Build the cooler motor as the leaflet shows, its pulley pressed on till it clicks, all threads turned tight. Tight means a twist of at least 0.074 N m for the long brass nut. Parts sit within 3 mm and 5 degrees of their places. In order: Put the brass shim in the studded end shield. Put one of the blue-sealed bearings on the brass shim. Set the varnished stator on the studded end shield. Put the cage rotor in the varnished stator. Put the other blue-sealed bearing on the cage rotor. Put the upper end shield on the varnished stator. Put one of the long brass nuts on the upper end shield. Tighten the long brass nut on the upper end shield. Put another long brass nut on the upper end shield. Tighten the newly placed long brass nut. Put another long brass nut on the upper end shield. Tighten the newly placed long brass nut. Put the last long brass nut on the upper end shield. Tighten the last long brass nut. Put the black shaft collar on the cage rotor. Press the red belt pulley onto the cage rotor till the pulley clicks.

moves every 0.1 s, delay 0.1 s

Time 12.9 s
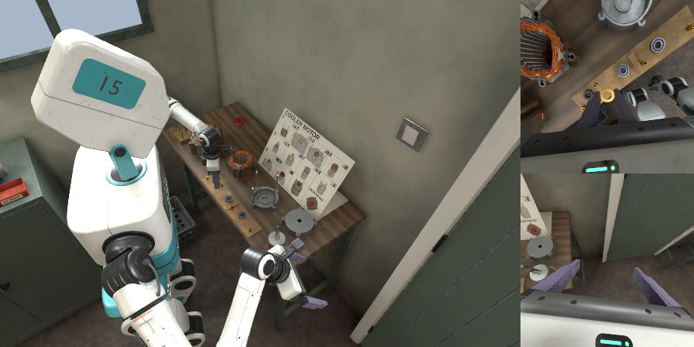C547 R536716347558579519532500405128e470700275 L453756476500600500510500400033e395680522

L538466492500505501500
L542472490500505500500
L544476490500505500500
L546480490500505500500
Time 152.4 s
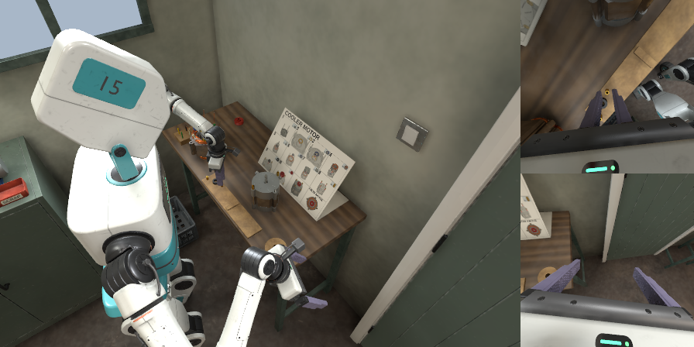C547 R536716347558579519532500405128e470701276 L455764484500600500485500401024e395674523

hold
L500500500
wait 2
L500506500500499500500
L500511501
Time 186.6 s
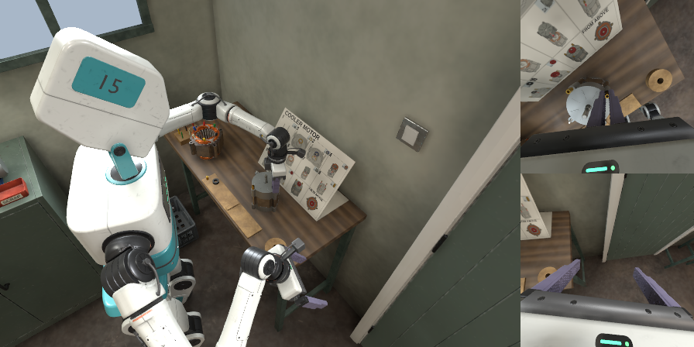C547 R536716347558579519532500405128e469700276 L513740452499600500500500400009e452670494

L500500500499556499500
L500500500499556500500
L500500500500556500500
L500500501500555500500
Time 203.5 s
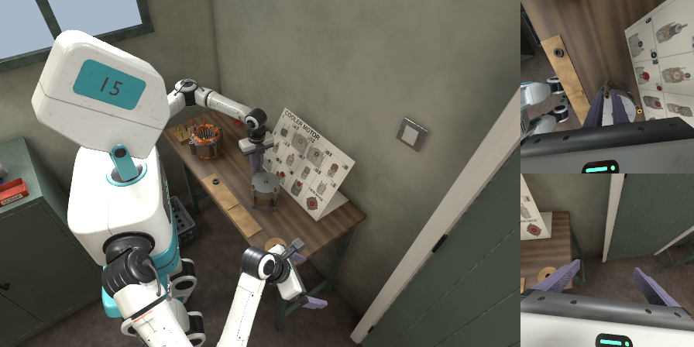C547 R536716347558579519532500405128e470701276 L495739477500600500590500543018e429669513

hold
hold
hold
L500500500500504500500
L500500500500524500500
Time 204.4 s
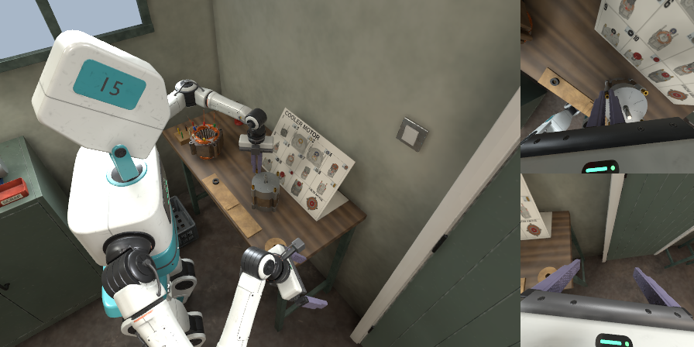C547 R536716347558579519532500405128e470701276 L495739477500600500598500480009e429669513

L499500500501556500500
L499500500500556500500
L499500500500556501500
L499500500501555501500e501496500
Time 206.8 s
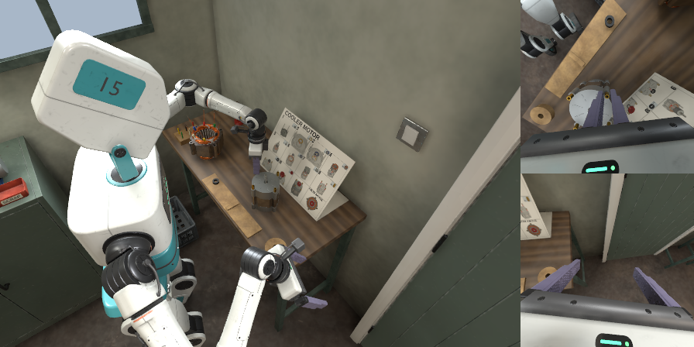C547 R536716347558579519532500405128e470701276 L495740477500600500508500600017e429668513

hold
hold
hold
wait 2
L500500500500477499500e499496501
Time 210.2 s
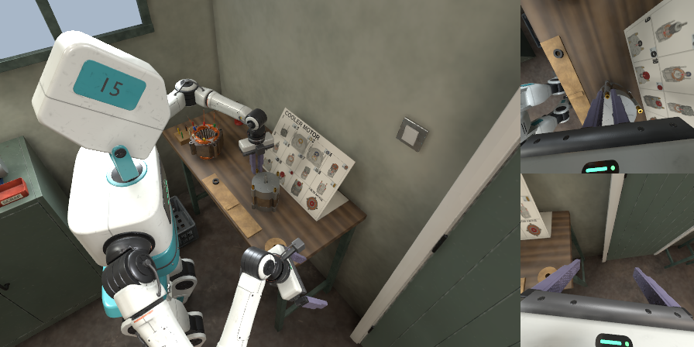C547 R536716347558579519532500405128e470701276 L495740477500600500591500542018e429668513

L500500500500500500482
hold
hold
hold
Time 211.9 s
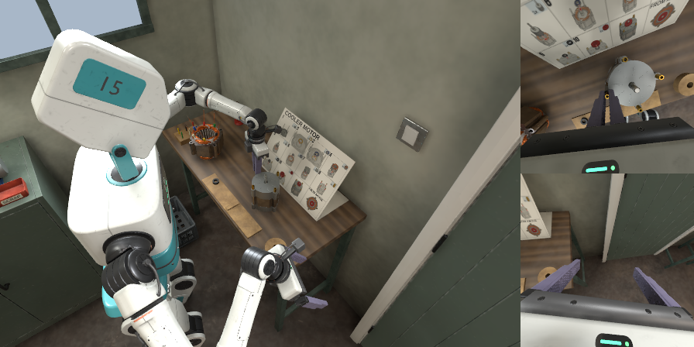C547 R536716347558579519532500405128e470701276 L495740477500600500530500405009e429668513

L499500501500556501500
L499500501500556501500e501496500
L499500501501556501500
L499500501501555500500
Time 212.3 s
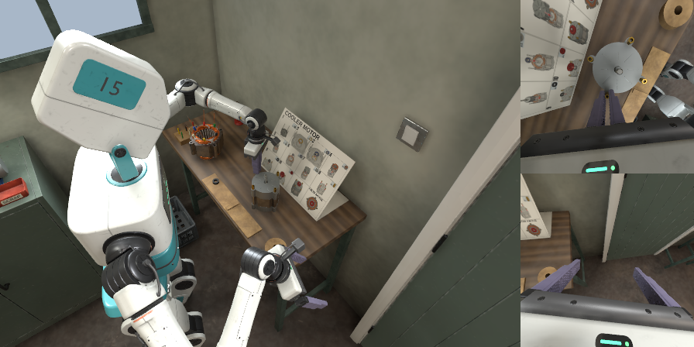C547 R536716347558579519532500405128e470701276 L495740477500600500449500414009e429668513

L499500501501555500500
L499500501501556500500
L499500501501556501500
L499500501501556501500
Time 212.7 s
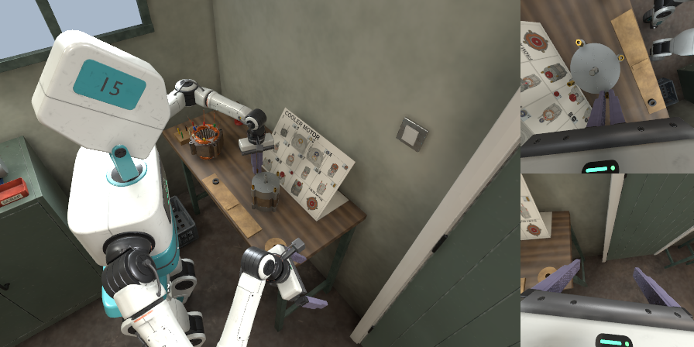C547 R536716347558579519532500405128e470701276 L495740477501600500402501480009e429668513

L499500502501555500500e500498500
L500500502501555500500
L500500501501556500500
L500500501501556500500
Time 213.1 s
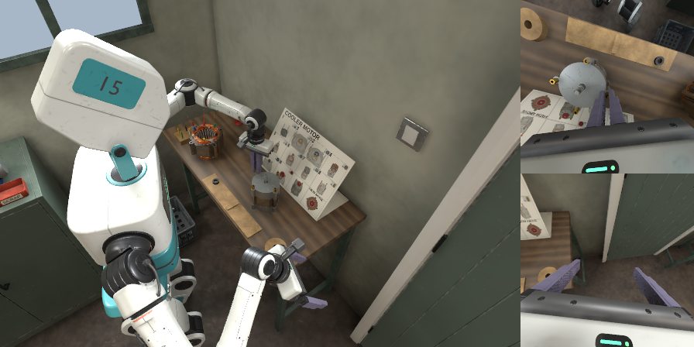C547 R536716347558579519532500405128e470701276 L495740477500600500419500559009e429668513

L500500501501556500500
L500500501501553500500e501496500
L500500501501544500500
L500500501501532500510
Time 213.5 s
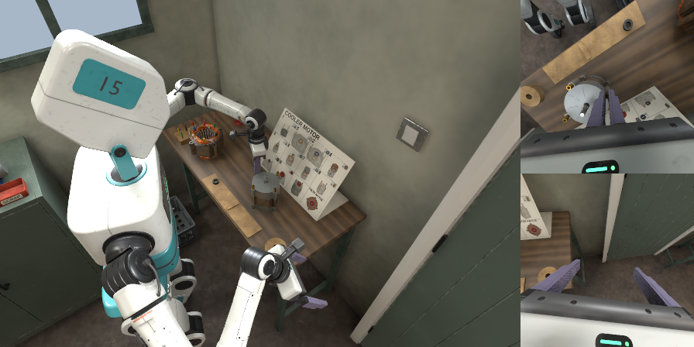C547 R536716347558579519532500405128e470701276 L495740477500600500486500599009e429668514

L500500501501517500509
hold
hold
L500500500500500500500
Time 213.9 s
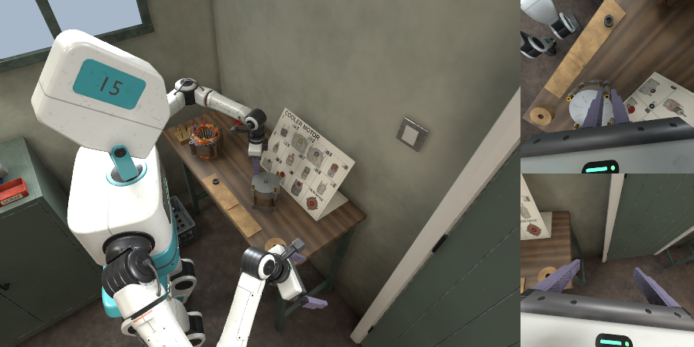C547 R536716347558579519532500405128e470701276 L495740478500600501508499600018e429668513

hold
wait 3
L500500500500477500500
L500500500500453500500
L500500500500445500500
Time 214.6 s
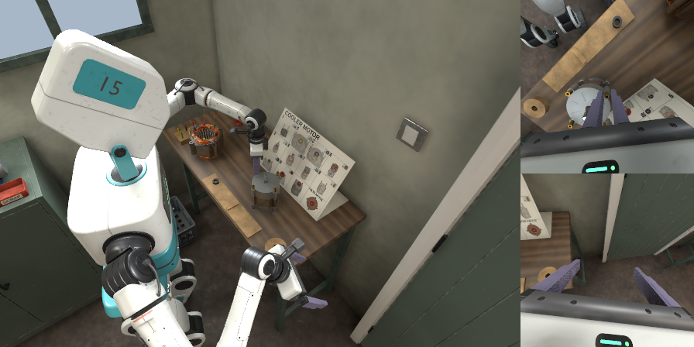C547 R536716347558579519532500405128e470701276 L495740478500600501495499600018e429668513

L501500499500445500500
L500500499500444499500e501497500
L500500500500444499500
L500499500499444499500
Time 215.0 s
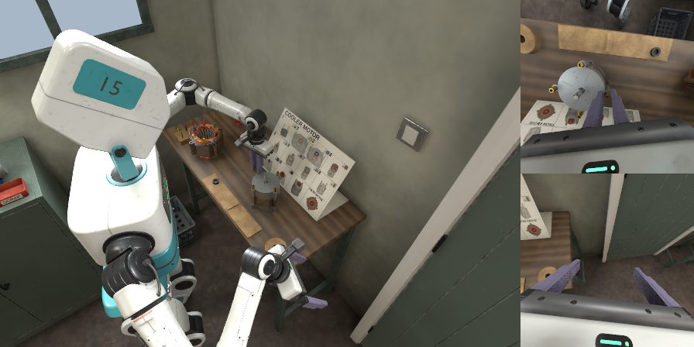C547 R536716347558579519532500405128e470701276 L495740477500600501423499564018e430668513

L500500500499444500500
L500500500500445500500
L500500500500445500500
L500500500500444499500
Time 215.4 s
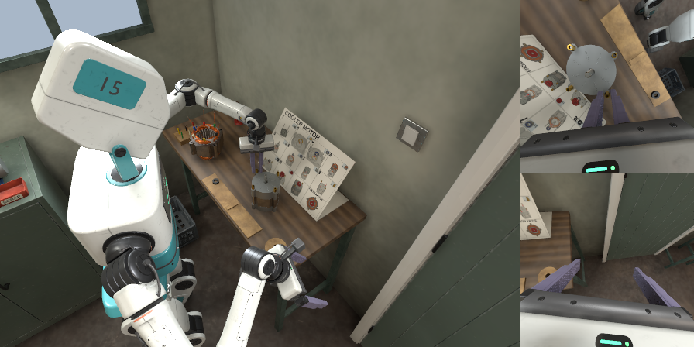C547 R536716347558579519532500405128e470701276 L495740477500600501401500485018e430668513

L500500500500444499500e499497501
L500500500499445500500
L500500500499445500500
L500500500500444500500
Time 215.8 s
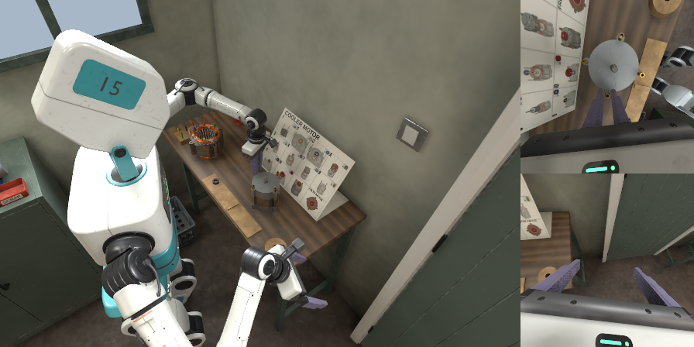C547 R536716347558579519532500405128e470701276 L495740477500600500454500411018e429668513

L500500500500444500500
L500500500500444499500
L500501500500444500500
L500500500500445500500e502498499
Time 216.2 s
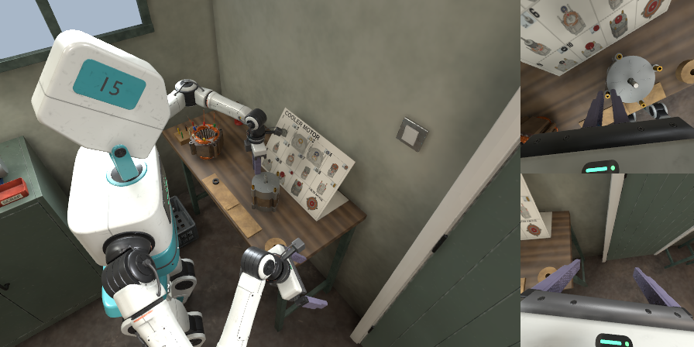C547 R536716347558579519532500405128e470701276 L495740477500600500535500406018e429669513

L500500500500445500500
L500500500500444499500
L499501500500444500500
L500500500500444500500
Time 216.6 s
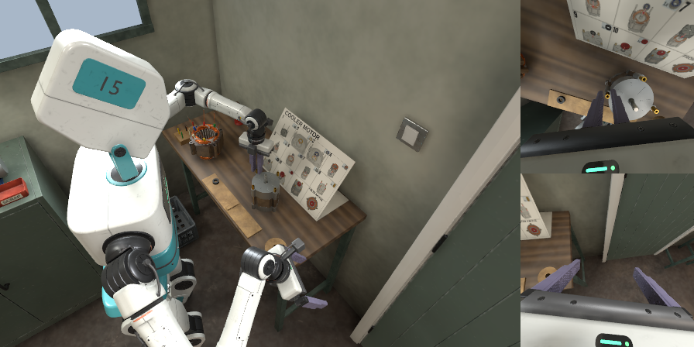C547 R536716347558579519532500405128e470701276 L495740477500600500593500464018e429669513

L501499500500446500500e502498499
L500499500500456500500
L500500500500469500500
L500501500500483500500
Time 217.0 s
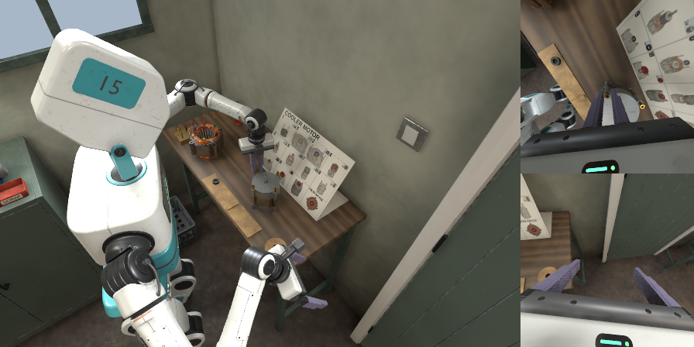C547 R536716347558579519532500405128e470700276 L495740477500600501594500534018e429668513

L500500500
hold
L500500500500501500482
hold
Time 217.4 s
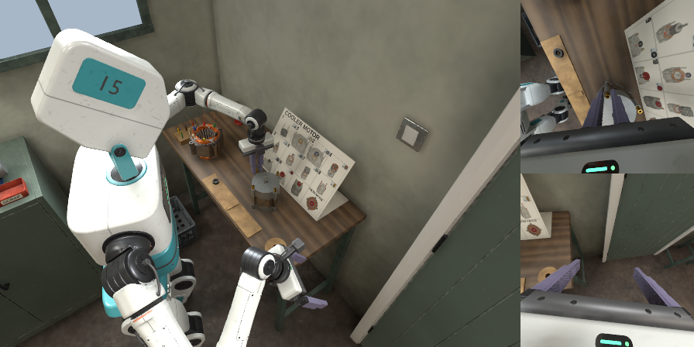C547 R536716347558579519532500405128e470701276 L495740477500600501590500543018e429669513

L500500500500500500500
hold
hold
hold
L500500500500504500500
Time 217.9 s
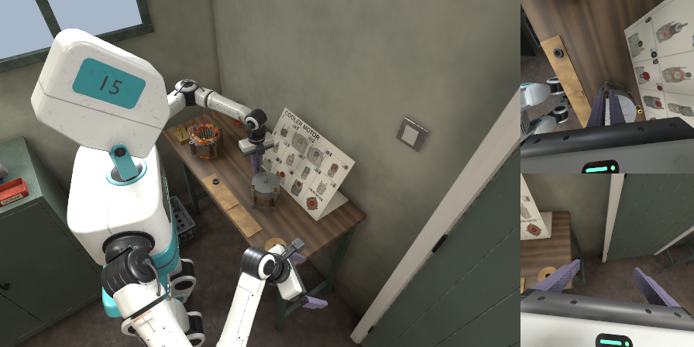C547 R536716347558579519532500405128e470701276 L495740477500600501590500543009e429669513

L500500500500523500500
L500500500500544500500
L500500500500554500500
L500500500500555500500
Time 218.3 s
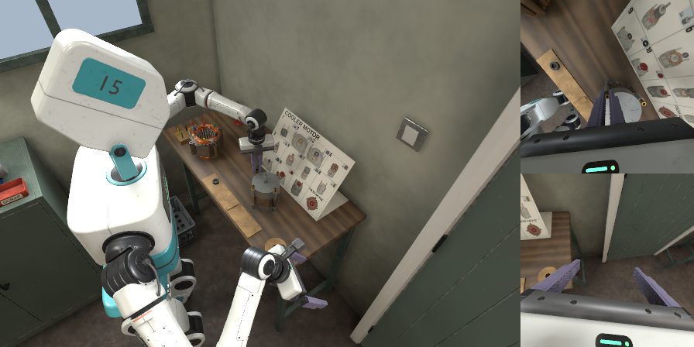C547 R536716347558579519532500405128e470701276 L495740477500600501598500520009e429669513

L499500500500555500500e501496500
L499500500500556500500
L499500500500556500500
L499500500501556500500
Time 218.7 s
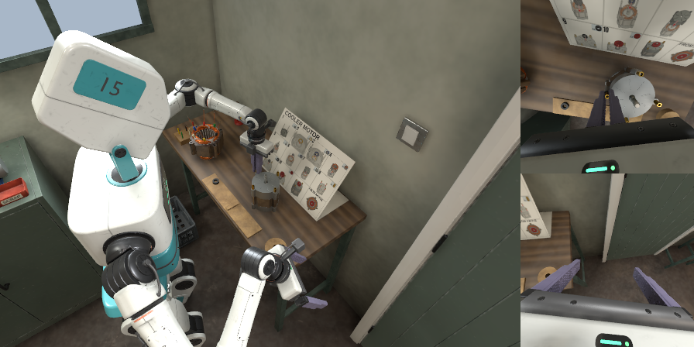C547 R536716347558579519532500405128e470701276 L495740477500600500574500433009e429668513

L499500500501556500500
L499500500500555501500
L499500501500555501500
L499500501501556501500e500498500
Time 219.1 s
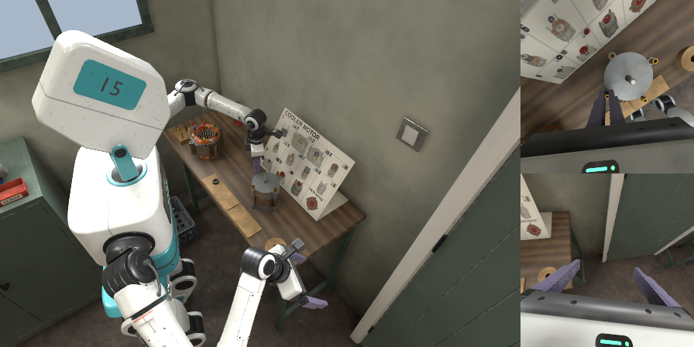C547 R536716347558579519532500405128e470701276 L495740477501600500500500400009e429669513

L499500501501556501500
L499500501501555501500
L499500501501555500500
L499500501501556500500e501496500
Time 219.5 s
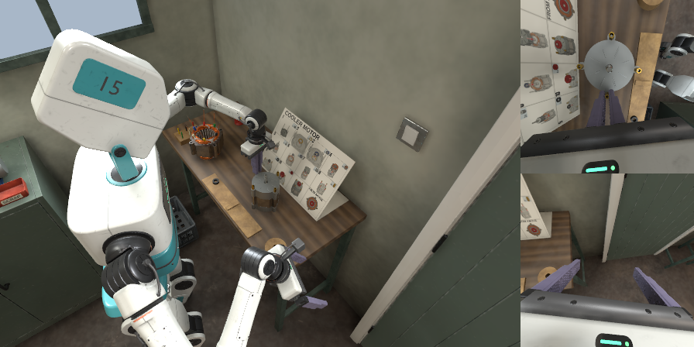C547 R536716347558579519532500405128e470701276 L495740477500600500433500426009e429669513

L499500502501556501500
L499500502501556501500
L499500502501555500500
L500500502501555500500
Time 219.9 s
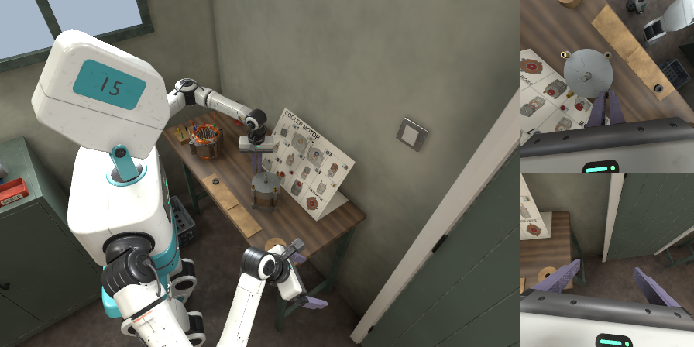C547 R536716347558579519532500405128e470701276 L495740477500600500401500511009e429668513

L500500502501556500500
L500500502501556500500
L500500501501555500500e501496500
L500500501501553500500
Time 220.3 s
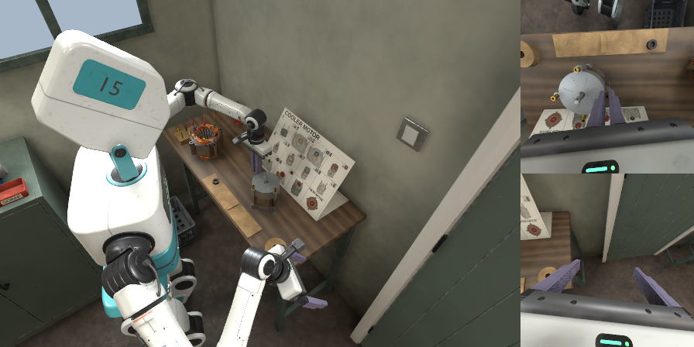C547 R536716347558579519532500405128e470701276 L495740477500600500442500581009e429668513

L500500501501544500500
L500500501501532500510
L500500501501517500509
hold
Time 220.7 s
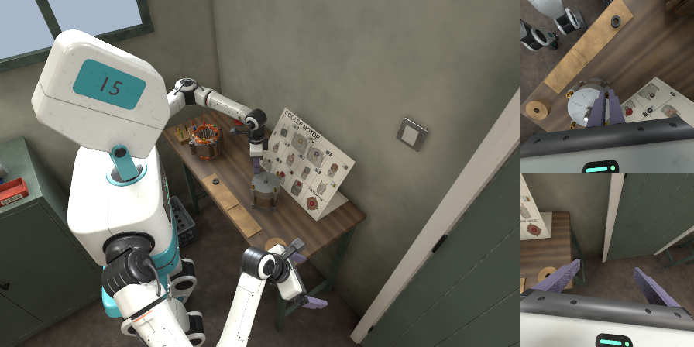C547 R536716347558579519532500405128e470701276 L495740477500600500503500600009e429668513

hold
hold
hold
hold
hold
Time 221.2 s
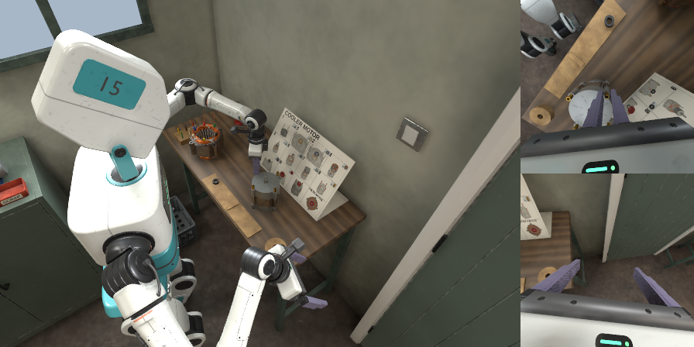C547 R536716347558579519532500405128e470701276 L495740478500600501508499600018e429668513

L500500500500477500500
L501500500500454500500
L501500500500445499500
L500500500500445499500
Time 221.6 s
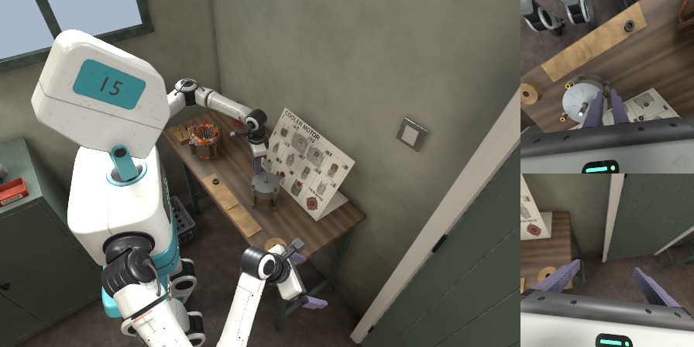C547 R536716347558579519532500405128e470701276 L495740478500600501475499597018e430668513

L499500500499444500500e499497501
L500500499499444500500
L501499500500444499500
L500500500500445500500
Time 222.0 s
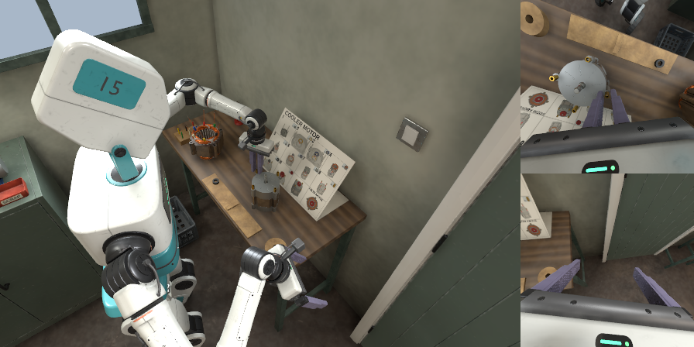C547 R536716347558579519532500405128e470701276 L495740477500600500407500536018e429667513

L499500500500445500500
L500500500500444500500
L500500500500444499500
L500500500500444499500e499497501
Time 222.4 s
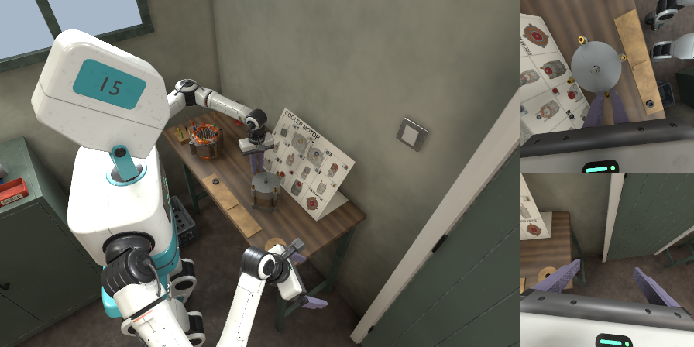C547 R536716347558579519532500405128e470701276 L495740477500600501411500455018e430668513

L500500500499445500500
L500500500499445500500
L500500500500444500500
L500500500501444499500
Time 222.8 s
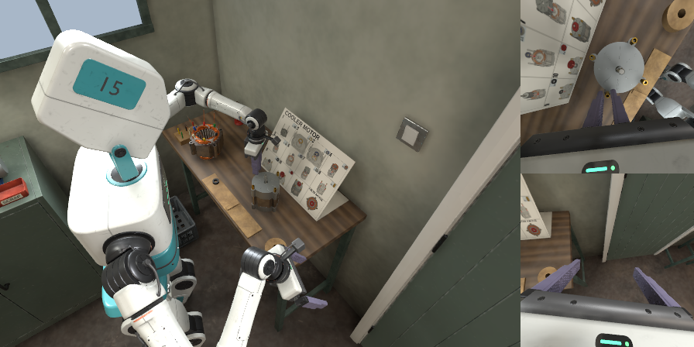C547 R536716347558579519532500405128e470701276 L495740478500600500473500404018e429668513

L500500500500444499500
L500500500500445500500
L500500500500445500500e502499499
L500500499500444500500
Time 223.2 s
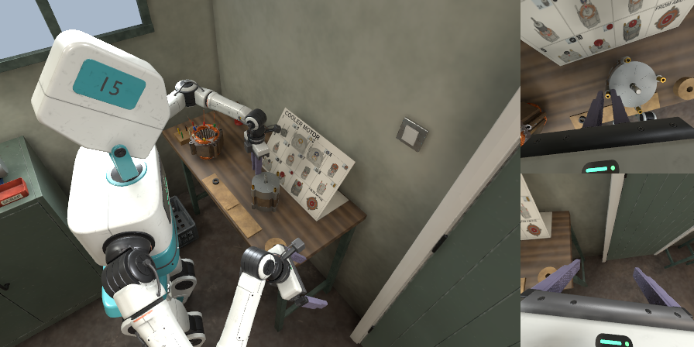C547 R536716347558579519532500405128e470701276 L495740478500600501554501416018e429669513

L500500500500444500500
L500501500500444500500
L500500500500445499500e499497501
L500500500500447499500
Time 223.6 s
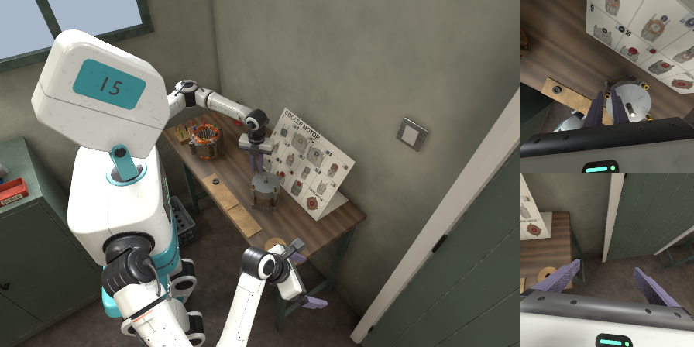C547 R536716347558579519532500405128e470701276 L495740477500600501599500484018e430669513

L500500500500456500500
L500500500500468500500
L500500500500483500500
hold
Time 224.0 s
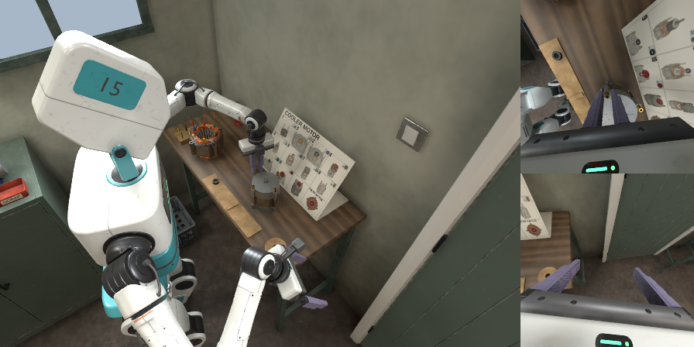C547 R536716347558579519532500405128e470701276 L495740477500600501591499541018e429669513

L500500500500499500500
L500500500500500500482
hold
hold
hold
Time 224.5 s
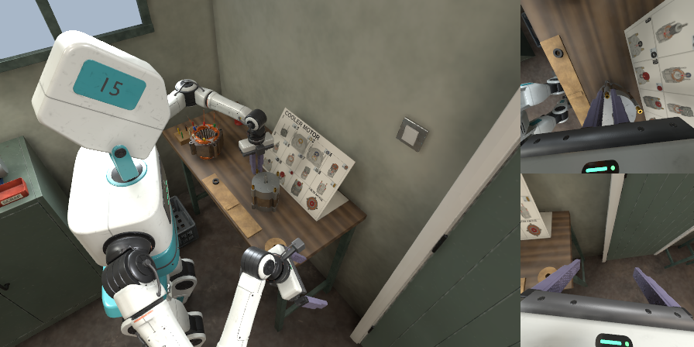C547 R536716347558579519532500405128e470701276 L495740477500600501590499543018e429669513

hold
hold
L500500500500504500500
L500500500500523500500
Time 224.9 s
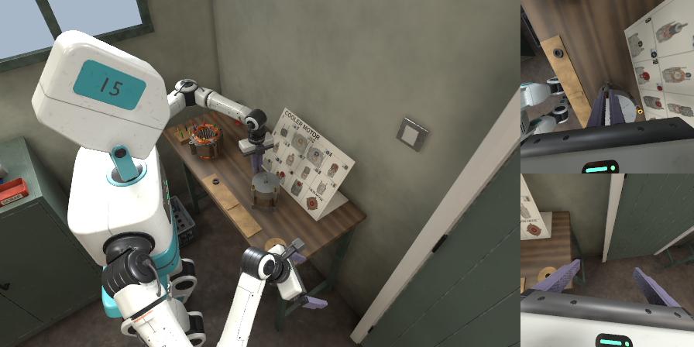C547 R536716347558579519532500405128e470701276 L495740477500600501591500542009e429669513

L500500500500544500500
L500500500500554500500
L500500500500555501500
L499500500500555501500e500498500
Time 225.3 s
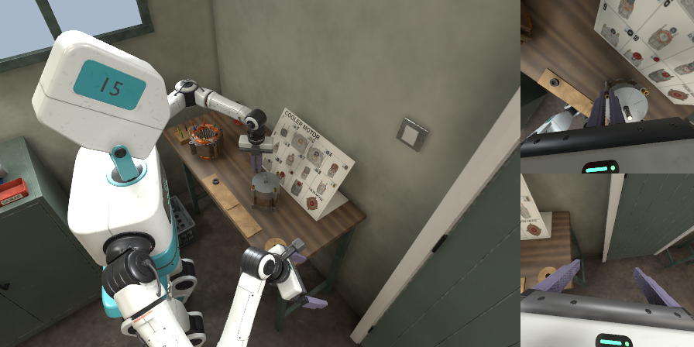C547 R536716347558579519532500405128e470701276 L495740477500600501598500479009e429669513

L499500500500556500500
L499500500500556500500
L499500500500556501500
L499500500501556501500
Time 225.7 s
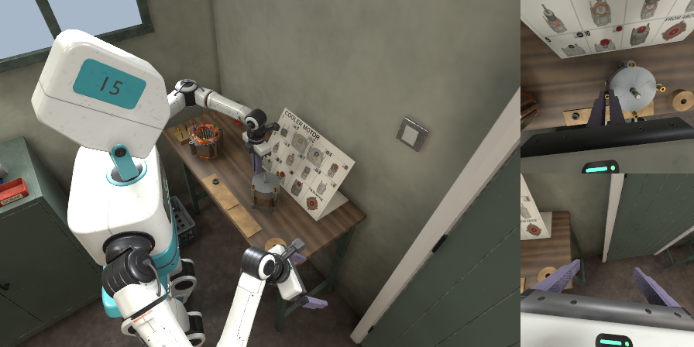C547 R536716347558579519532500405128e470701276 L495740477501600500550500413009e429669513

L499500500501555500500e501496500
L499500501500555501500
L499500501501556501500
L499500501501556500500
